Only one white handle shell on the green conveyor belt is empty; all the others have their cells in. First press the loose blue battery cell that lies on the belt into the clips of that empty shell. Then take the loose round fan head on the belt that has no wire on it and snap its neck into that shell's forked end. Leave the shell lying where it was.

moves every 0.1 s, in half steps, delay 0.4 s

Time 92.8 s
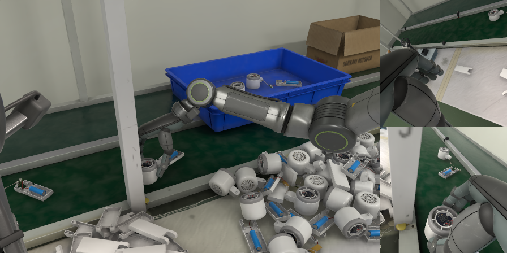C529 R466641445482593467402488517049t522525648i525593649m504591649r486584645l467586630e581604432 L438574305500600500595500467114t518513647i525376648m505375649r485375645l467377622e499585256

R477530480501520502500
R489534485
R496530491
R500518496
R503508497
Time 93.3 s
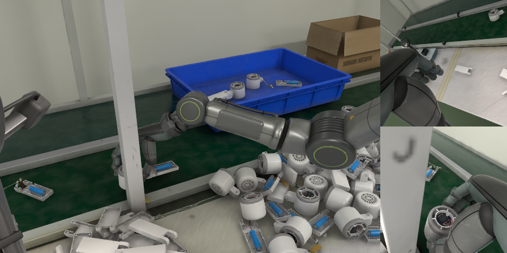C529 R457643442472592471412487545049t522525648i525593649m504591649r486584645l467586630e578607424 L438574305500600500594500467114t518513647i525376648m505375649r485375645l467377622e499585256

hold
hold
hold
R502498499t501523494i500484497m500492498
Rt500508499i500495500m500497500
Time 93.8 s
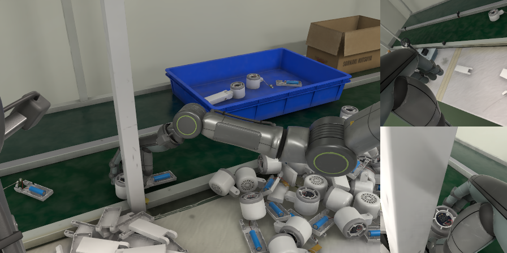C529 R455648440471592473413487548049t522525648i525593649m504591649r486584645l467586630e577608420 L438574305500600500595500467114t518513647i525376648m505375649r485375645l467377622e499585256

Rt500499500i500501500m500501500
Rr500501500l500501500
Ri500501500m500501500r500502500l500502500
Rt500500499i500501500m500501500
Rt500498500i500503500m500503500r500504500l500504500
Rt499492500i500506500m500507500r500509500l500509500
Rt497491501i500505500m501505500r500511500l501509500
Rt496491500i500502500m501502500r500508500l500507500
R504496498t496492500i500498500l500504500
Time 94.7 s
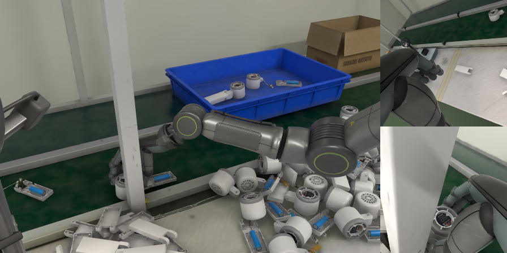C529 R455649440471592473413487548054t522522648i525595650m504593649r486586645l467588630e577608420 L438574305500600500595500467114t518513647i525376648m505375649r485375645l467377622e499585256

R504482498t497492500i500497500m500498500
R504464498t498492500i500497500
R504448498t499493500
R505440502t500496500i500501500m500502500r500502500l500502500
R506432513t501501500
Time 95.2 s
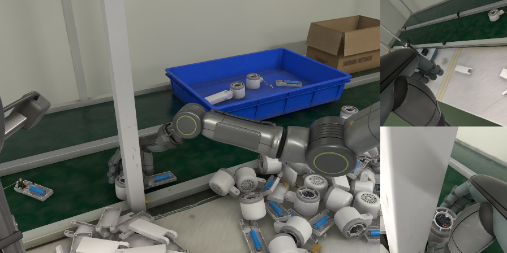C529 R455648440471592473413486548063t518517648i525599650m505598649r485597645l467599630e577608421 L438574305500600500594500467114t518513647i525376648m505375649r485375645l467377622e499585256

R511424524t502501500i500503500m500503500r500503500l500503500
R512416532t501500500i500503500m500503500r500503500l500503500
R516416535
R514424531t500498500i500503500m500503500r500503500l500502500
R512438525
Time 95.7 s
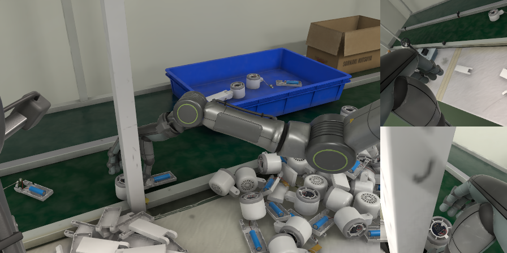C529 R456638441471592473413486548070t517510648i525598650m505599649r485599645l467602630e577606424 L438574305500600500595500467114t518513647i525376648m505375649r485375645l467377622e499585256

R507460516
hold
R503492501
hold
R502496499
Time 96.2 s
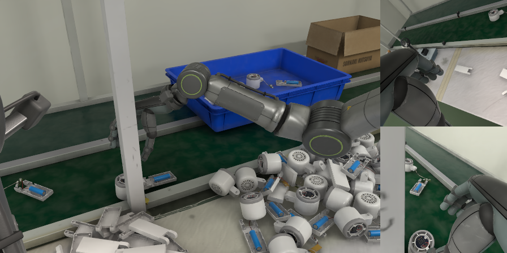C529 R458623448471592473413486548075t517509648i525602650m505602649r485603645l467606630e577601432 L438574305500600500595500467114t518513647i525376648m505375649r485375645l467377622e499585256

hold
hold
hold
hold
hold
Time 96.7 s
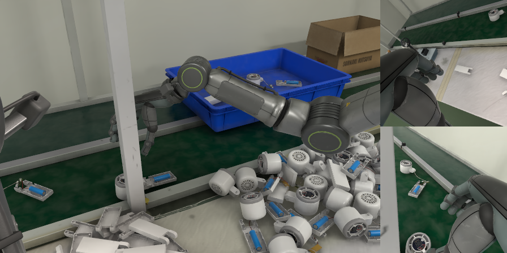C529 R458621448471592473413487548076t517509648i525602650m505603649r485603645l467606630e577601432 L438574305500600500595500467114t518513647i525376648m505375649r485375645l467377622e499585256

hold
hold
hold
hold
hold
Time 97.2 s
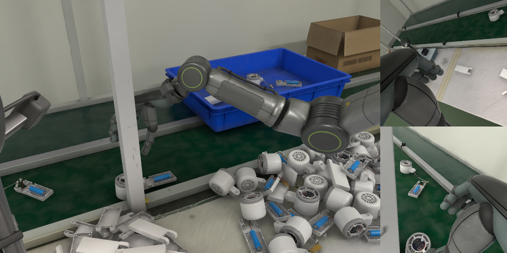C529 R458621448471592473413487548076t517509648i525602650m505603649r485603645l467606630e577601432 L438574305500600500594500467114t518513647i525376648m505375649r485375645l467377622e499585256

done
